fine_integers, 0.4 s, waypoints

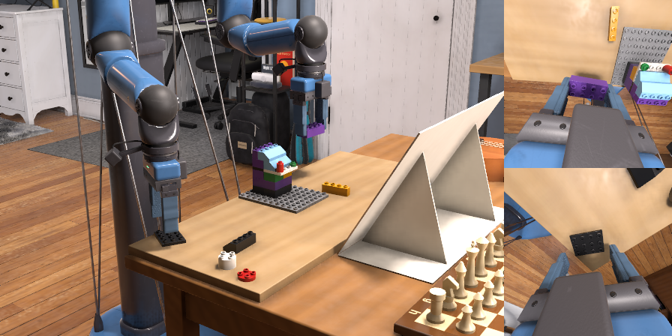R 299 -324 63, 0 0 -100, 87 -49 0, 76. L 327 141 150, 0 1 -100, -12 -99 -1, 63. Base. Camera 1198 -1174 561, -59 74 -31, 78 62 -1
29924,-32400,6312,-27073,-15875,-3,7553,32749,14054,14952,-31228,1851,-31,6253,0,0,0

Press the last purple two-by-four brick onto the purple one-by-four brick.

29943,-32400,6348,-27072,-15874,-10,7553,30724,3367,16413,-31410,272,17,5258,3,4,-2
